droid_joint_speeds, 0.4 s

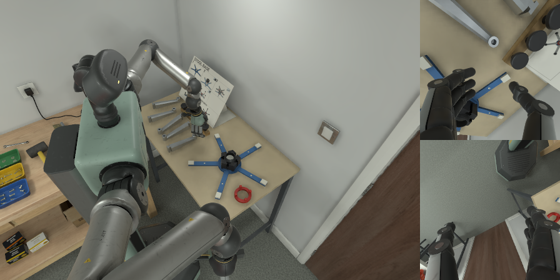R joints 15 122 -12 140 -68 24 53, 307 -411 327, 0 0 -100, 10 100 0, 126, tips 0 -75 145, 23 74 147, 0 74 147, -23 74 147. L joints 99 73 -122 126 -65 -23 12, 412 373 126, 19 9 -98, 58 79 18, 62, tips 0 45 145, 23 -35 147, 0 -35 147, -23 -34 147. Torso joints 879. Base. Camera 226 -628 1165, 15 65 -74, 97 -23 -1

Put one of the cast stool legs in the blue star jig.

[-0.01, 0.00, 0.01, 0.00, 0.00, 0.00, 0.00, 0.00, 0.000, 0.000, 0.000, 0.000, 0.000, 0.000, 0.000, 0.000, 0.000, 0.000, 0.000, 0.000, 0.00, 0.75, 0.05, 0.07, -0.08, -0.09, -0.10, 0.64, 0.000, -0.012, -0.002, 0.000, 0.009, -0.001, 0.000, 0.010, -0.001, 0.000, 0.008, -0.001, -0.001, 0.000, 0.000, 0.000]
